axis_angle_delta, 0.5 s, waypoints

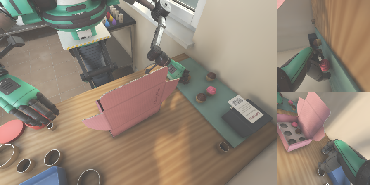R 508 -222 1050, 11 6 -99, 84 53 13, 40, tips 15 19 124, 21 74 126, 4 74 125, -13 75 122, -28 77 109. L 508 386 882, 11 80 -59, -99 14 0, 37, tips 15 -11 124, 15 -82 125, 6 -43 74, -10 -40 66, -22 -39 59. Base. Camera 807 -61 1397, -52 28 -81, 48 88 0

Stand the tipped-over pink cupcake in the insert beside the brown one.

right position: 0.0 0.0 0.0; thumb: 0.0 0.0 0.0; index: 0.0 -0.1 -0.1; middle: 0.0 0.0 0.0; ring: 0.0 0.0 0.0; little: 0.0 0.0 0.0
left position: 0.0 0.6 0.0; gripper: 1.3; thumb: 0.1 -1.1 0.0; index: 0.1 1.1 -0.1; middle: 0.0 0.0 -0.3; ring: 0.0 0.0 -0.2; little: 0.1 0.0 -0.2
base: 0.0 0.0 0.0
